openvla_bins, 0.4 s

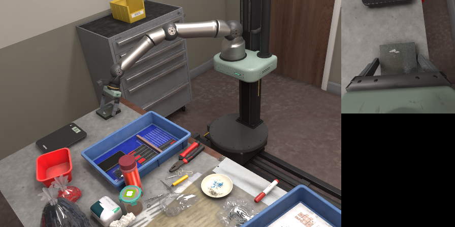R -348 -21 1823, -27 93 23, -66 -36 66, 110. Base. Camera 1001, -13 -81 -57

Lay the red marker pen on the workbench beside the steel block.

135 101 104 128 127 129 227 128 128 128
